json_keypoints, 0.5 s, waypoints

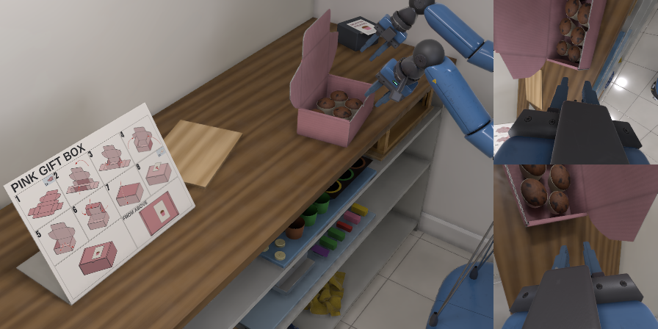R 637 -207 163, 58 22 -79, 81 1 59, 30. L 516 108 198, 58 -20 -79, -81 -1 -59, 30. Base. Camera 119 1648 1105, 37 -72 -59, -89 -46 0
{"right": {"points": [567.4, -232.6, 257.9, 616.4, -206.8, 148.6, 656.6, -206.4, 178.1]}, "left": {"points": [446.5, 132.0, 293.4, 495.7, 107.2, 183.9, 535.8, 107.9, 213.0]}, "base": [0.0, 0.0, 0.000]}

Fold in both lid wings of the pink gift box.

{"right": {"points": [567.7, -232.6, 245.5, 616.6, -206.9, 136.1, 656.9, -206.4, 165.6]}, "left": {"points": [446.9, 132.0, 281.3, 496.0, 107.4, 171.8, 536.1, 108.0, 200.9]}}
